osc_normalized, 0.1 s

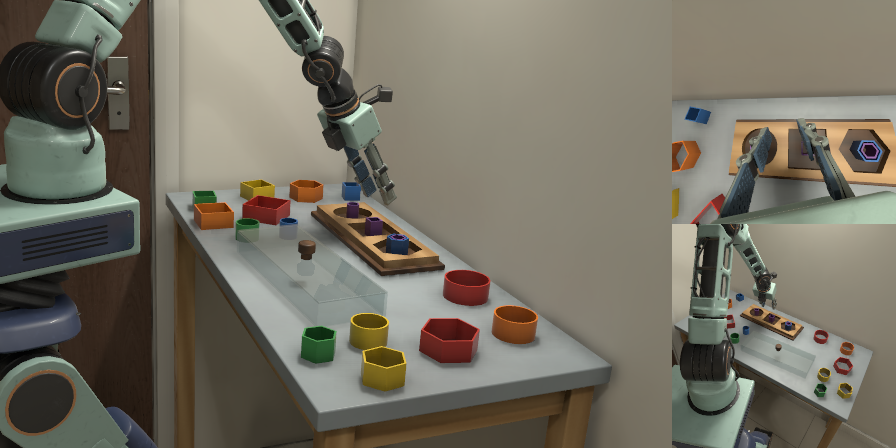R 639 -33 91, 50 -5 -86, -10 -100 0, 47. Base. Camera -462 -1088 522, 65 69 -31, 74 -67 6

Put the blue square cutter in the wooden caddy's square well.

[0.073, 0.121, 0.000, 0.001, 0.003, -0.064, 0.32, 0.000, 0.000, 0.000]
